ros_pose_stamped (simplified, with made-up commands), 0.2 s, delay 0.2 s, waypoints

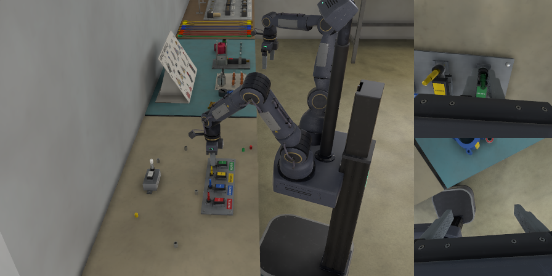R 377 -389 246, 0 0 -100, 0 -100 0, 110. L 409 239 33, 0 0 -100, 35 -94 0, 18. Base. Camera -231 1576 1177, 37 -74 -57, -90 -43 -3
right_pose: {position: {x: 0.3768, y: -0.3891, z: 0.2458}, orientation: {x: 1.000, y: -0.001, z: -0.001, w: 0.000}}
right_gripper: {position: 0.1100}
left_pose: {position: {x: 0.4089, y: 0.2388, z: 0.0331}, orientation: {x: 0.984, y: 0.178, z: -0.002, w: 0.000}}
left_gripper: {position: 0.0177}
base: {forward: 0.0000, left: 0.0000, turn_left: 0.000}

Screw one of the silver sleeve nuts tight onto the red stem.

right_pose: {position: {x: 0.3767, y: -0.3889, z: 0.2459}, orientation: {x: 1.000, y: -0.001, z: -0.001, w: 0.000}}
left_pose: {position: {x: 0.4087, y: 0.2391, z: 0.0415}, orientation: {x: 0.985, y: 0.173, z: 0.000, w: 0.000}}
left_gripper: {position: 0.0266}
base: {forward: -0.0003, left: -0.0002, turn_left: 0.000}
